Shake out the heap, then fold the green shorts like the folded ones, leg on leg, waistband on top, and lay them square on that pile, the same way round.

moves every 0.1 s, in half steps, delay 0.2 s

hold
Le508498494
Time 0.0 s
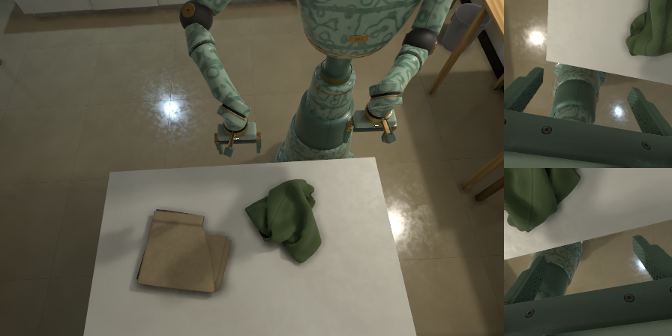C564 R483740386499600501400499500110e458663449 L581735389500600501400500500110e622693447

Le521496485
Le528494481
R501498502
hold
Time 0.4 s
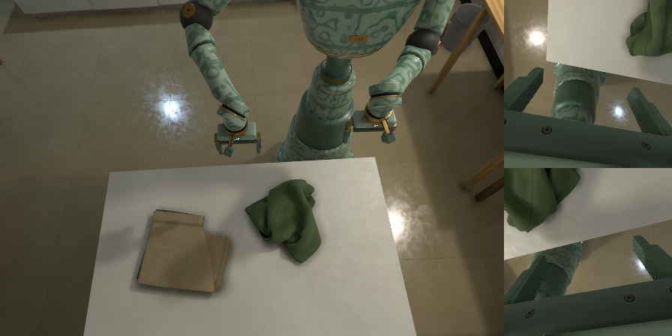C564 R482741386499600501400499500110e458663449 L581735389500600501400500500110e624692446

hold
hold
hold
hold
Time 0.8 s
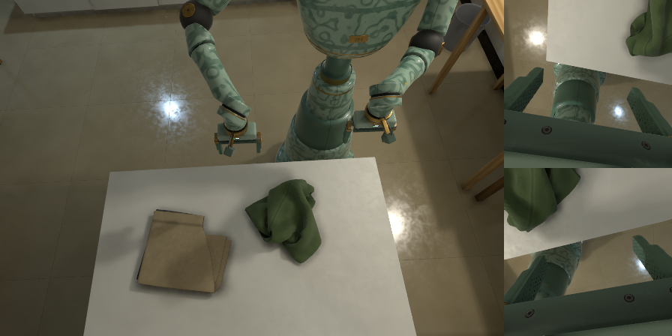C564 R482740386499600501400499500110e458663450 L581735389500600501400500500110e626692444

L501498502 B500497500
B500490500
B500481500
B500472500
B500465500
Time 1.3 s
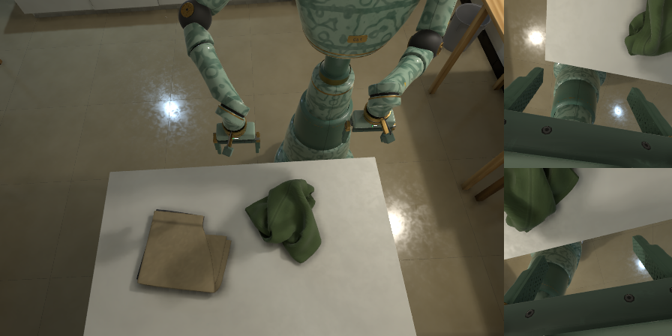C564 R481740386499600501400499500110e456663450 L580735389499600501400499500110e624692444

B500459501
B500456501
B500456500
B500457500
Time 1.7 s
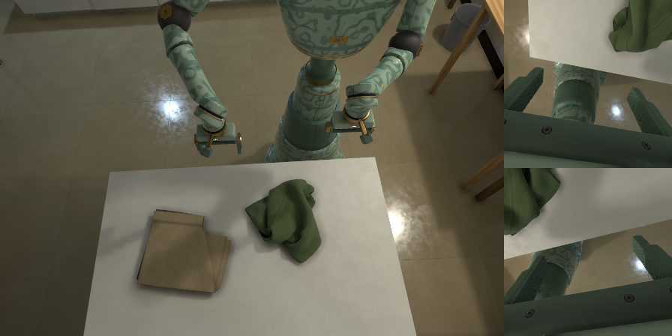C564 R465740386499600501400499499110e443663449 L564735389500600501400500500110e610692444

B500460500
B500465501
B500473500
B500481500
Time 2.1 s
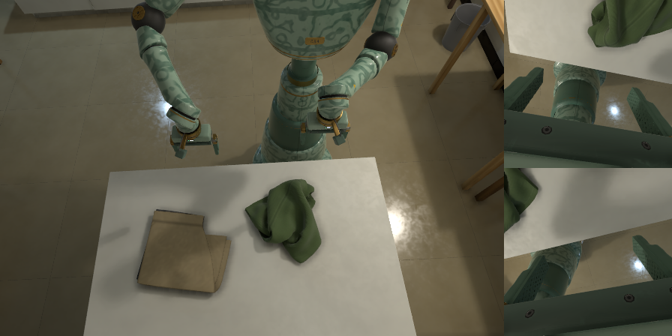C564 R447741385500600501400500499110e425663449 L546735389500600501400500499110e593692444

B500491500
hold
hold
R503500501 L503500501
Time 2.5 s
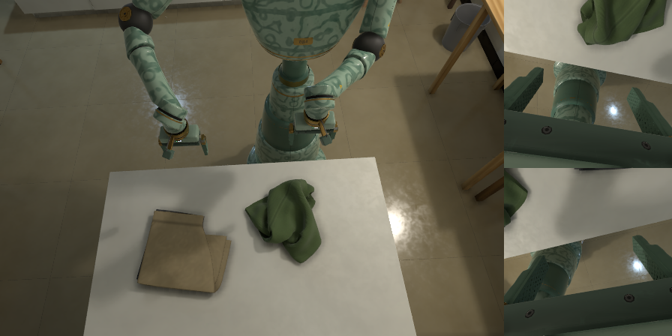C564 R440741385500600501400500499110e416663449 L539735389500600501400500499110e584692444

R498508501e500510500 L498508501e500510500
R498522501e500524500 L498522501e500524500
R500536500e500540500 L500536500e500538500
R503546501e501548502 L502546499e500544500
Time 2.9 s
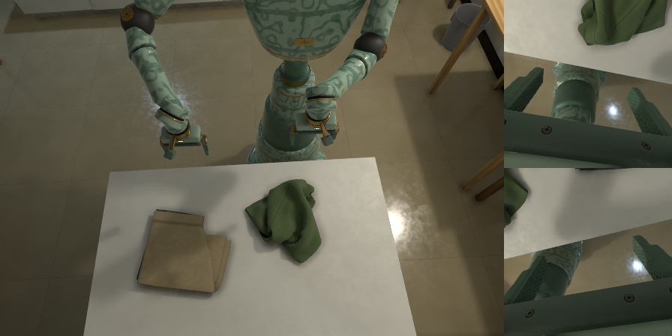C564 R441742385499600501400499499110e416664449 L540736389500600501400500499110e584692444

R501556502e503552501 L501556502e503546501
R500552500e502548499 L501552502e503544501
R498544501e500544500 L500544500e502544499
R498540501e497542499 L500540500e499544498
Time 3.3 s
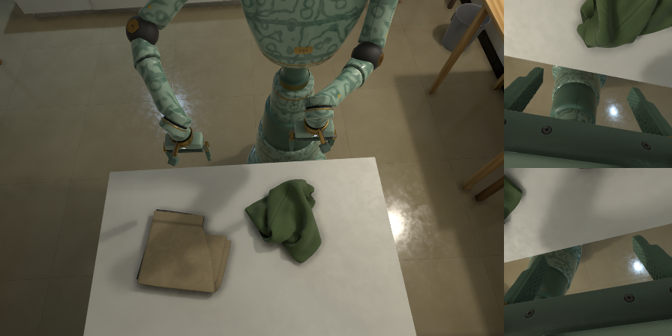C564 R441752385500600501400500499110e417673449 L540747389500600501400500499110e584701444

R500540500e497542499 L500540500e499544498
R500540500e499544498 L500540500e499544498
R500540500e497542499 L500540500e499544498
R501542502e497542499 L501542502e500546500
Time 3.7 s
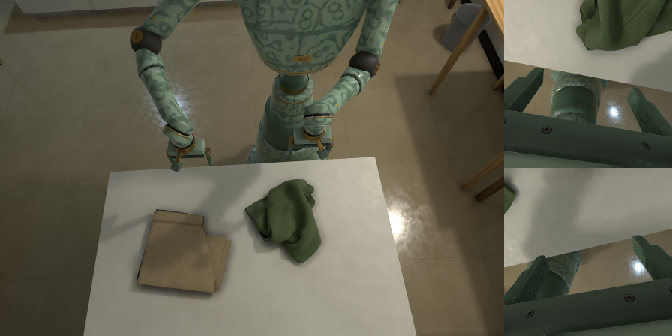C564 R441760385499600501400499499110e417682449 L540754389500600501400500499110e585710444

R501542502e499544498 L499542503e500546500
R501540502e497544499 L501540502e499544498
R500536500e497542499 L500538500e499544498
R500530500e494538499 L500530500e494544499
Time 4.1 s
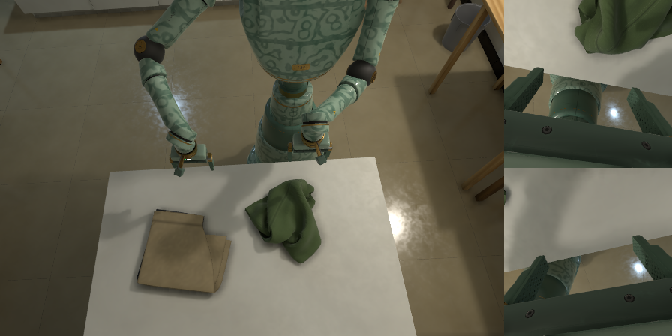C564 R441770385499600501400499499110e416692449 L540764389500600501400500499110e585720444

R500518500e494526499 L500518500e494532499
hold
hold
hold
